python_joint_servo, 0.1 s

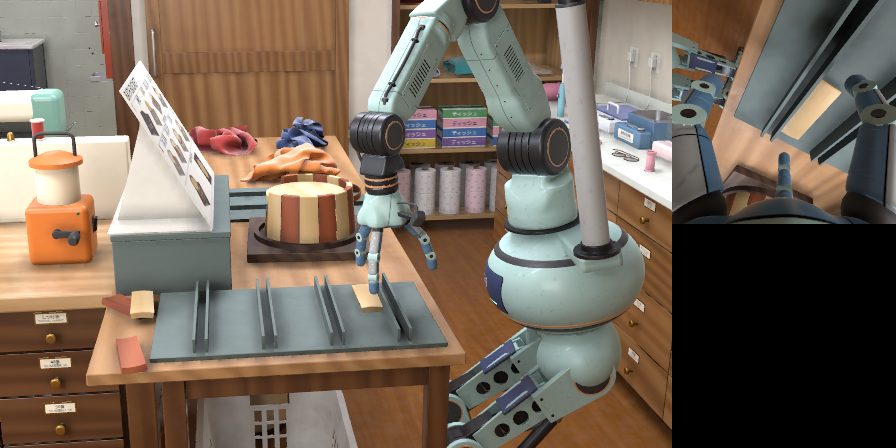R joints -44 19 108 -6 50 41, 294 313 68, -10 -1 -100, 99 10 -10, 142, tips 0 -80 146, 69 40 146, -68 40 146. Torso joints 180. Base. Camera 448 1831 633, -4 -95 -30, -100 4 0
arm.servo_j([-0.760, 0.340, 1.882, -0.097, 0.865, 0.719])
arm.gripper.move(0.142)
arm.move_thumb(0.000, -0.080, 0.146)
arm.move_index(0.069, 0.040, 0.146)
arm.move_middle(-0.068, 0.040, 0.146)
torso.move(0.180)
base.move(0.000, 0.000, 0.000)

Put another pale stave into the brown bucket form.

arm.servo_j([-0.758, 0.342, 1.886, -0.093, 0.855, 0.714])
arm.move_middle(-0.069, 0.040, 0.146)
